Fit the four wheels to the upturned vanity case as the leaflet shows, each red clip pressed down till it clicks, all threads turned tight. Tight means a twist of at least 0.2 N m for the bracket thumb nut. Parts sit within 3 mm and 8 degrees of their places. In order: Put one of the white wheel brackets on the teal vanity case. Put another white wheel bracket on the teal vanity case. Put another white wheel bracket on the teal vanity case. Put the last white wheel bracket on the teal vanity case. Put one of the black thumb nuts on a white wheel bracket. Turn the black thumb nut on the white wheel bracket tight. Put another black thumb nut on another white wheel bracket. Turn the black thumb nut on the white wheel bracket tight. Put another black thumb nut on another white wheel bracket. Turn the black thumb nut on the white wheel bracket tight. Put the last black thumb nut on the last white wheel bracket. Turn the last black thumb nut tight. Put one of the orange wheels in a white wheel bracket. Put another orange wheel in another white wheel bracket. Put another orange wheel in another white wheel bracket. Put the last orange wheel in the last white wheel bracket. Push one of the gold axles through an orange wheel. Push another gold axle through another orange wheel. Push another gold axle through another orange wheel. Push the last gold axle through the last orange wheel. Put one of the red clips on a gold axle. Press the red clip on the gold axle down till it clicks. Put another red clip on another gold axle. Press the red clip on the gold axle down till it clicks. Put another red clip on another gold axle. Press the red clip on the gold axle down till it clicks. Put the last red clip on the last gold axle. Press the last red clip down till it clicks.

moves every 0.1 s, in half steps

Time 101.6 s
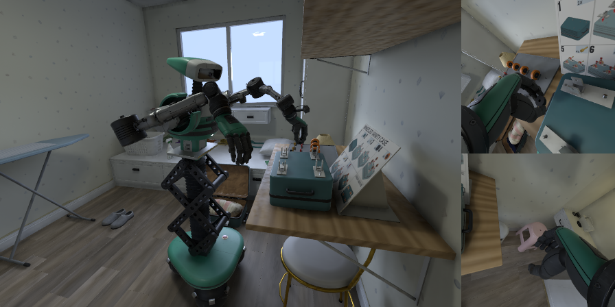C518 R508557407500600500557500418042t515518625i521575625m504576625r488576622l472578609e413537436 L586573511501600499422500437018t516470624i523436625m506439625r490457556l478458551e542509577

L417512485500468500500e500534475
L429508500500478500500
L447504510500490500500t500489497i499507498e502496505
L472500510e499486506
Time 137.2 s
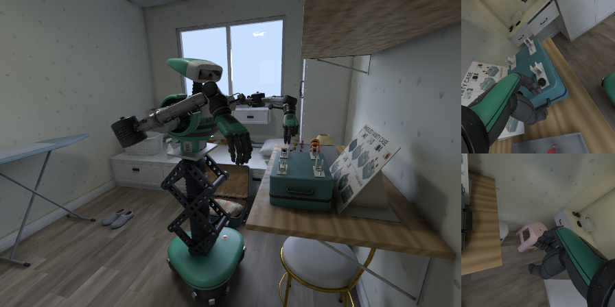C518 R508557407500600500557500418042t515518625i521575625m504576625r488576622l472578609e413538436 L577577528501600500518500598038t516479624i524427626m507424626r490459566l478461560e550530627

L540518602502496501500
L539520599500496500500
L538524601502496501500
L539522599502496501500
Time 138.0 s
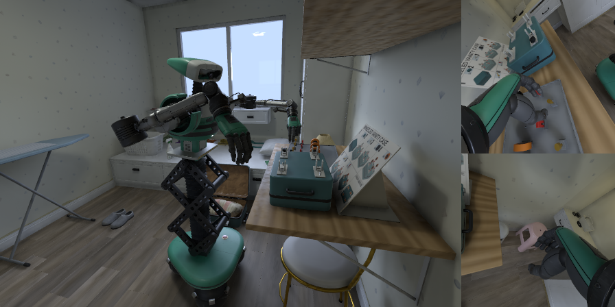C518 R508557407500600500557500418042t515518625i521575625m504576625r488576622l472578609e413538436 L594587572500600500511500599037t516479624i524427626m506427625r490459566l478461560e538534652

L539528599503496499500
L539530599501496498500
L539528596500494500500
L538528594
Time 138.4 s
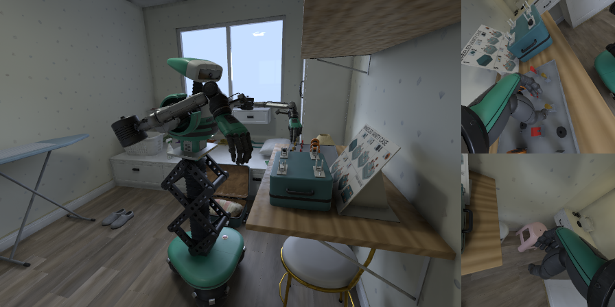C518 R508557407500600500557500418042t515518625i521575625m504576625r488576622l472578609e413538436 L602593594500600500507500600037t516479624i524427626m506427625r490459566l478461560e534537657

L534528587502498501500e499502502
L528522570
L520514547501498498500
L510506524
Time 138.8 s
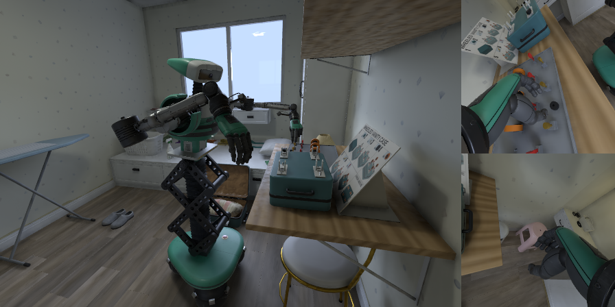C518 R508557407500600500557500418042t515518625i521575625m504576625r488576622l472578609e413538436 L607597607501600500507500600037t516479624i524427626m506427625r490459566l478461560e534538657

hold
hold
hold
hold
hold
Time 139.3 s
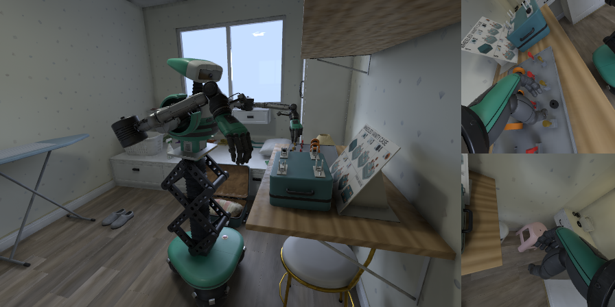C518 R508557407500600500557500418042t515518625i521575625m504576625r488576622l472578609e413538436 L608598608501600501506499600037t516479624i524427626m506427625r490459566l478461560e534538657

hold
L499500497499500502500e505484496
Le505476496
Le505474496
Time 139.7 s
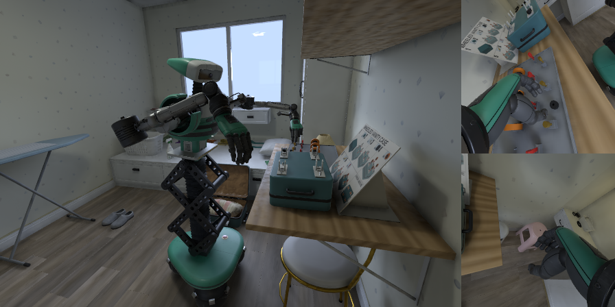C518 R508557407500600500557500418042t515518625i521575625m504576625r488576622l472578609e413538436 L608598607500600501506499600037t516479624i524427626m506427625r490459566l478461560e534535656

L498502499e505476496
Le502476496
L498502499e502480496
L499500497e503480495
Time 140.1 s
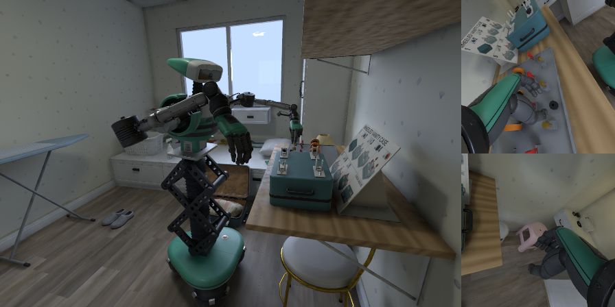C518 R508557407500600500557500418042t515518625i521575625m504576625r488576622l472578609e413538436 L608598608500600501506499600037t516479624i524427626m506427625r490459566l478461560e535530656

Le507480492
hold
hold
hold
hold
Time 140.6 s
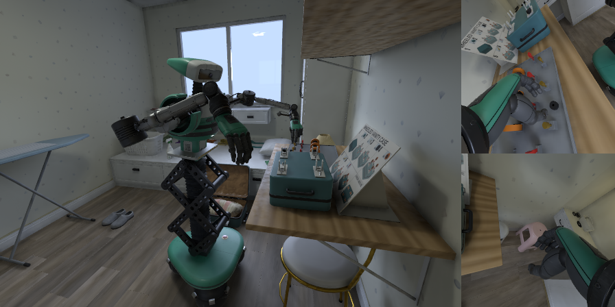C518 R508557407500600500557500418042t515518625i521575625m504576625r488576622l472578609e413538436 L608598608500600501506499600037t516479624i524427626m506427625r490459566l478461560e536528655

hold
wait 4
L494512503497500501500
L490526506
L493538505e497526505
